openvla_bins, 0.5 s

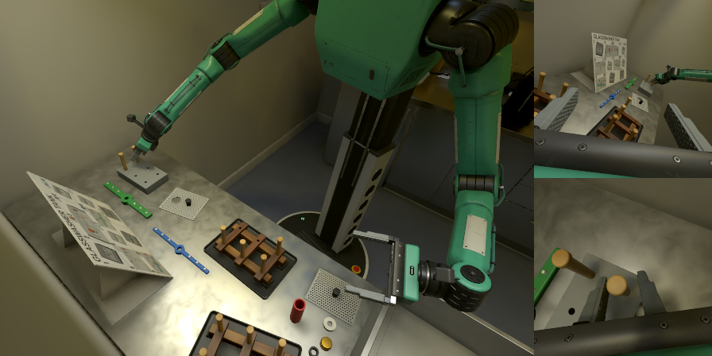R -548 -96 1189, -68 55 50, -1 -68 74, 36. L 187 177 611, -95 -17 25, 28 -83 49, 110. Base. Camera 848, 7 -73 -68

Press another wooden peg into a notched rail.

129 129 127 128 128 128 1 128 128 128 128 128 128 255 128 128 128
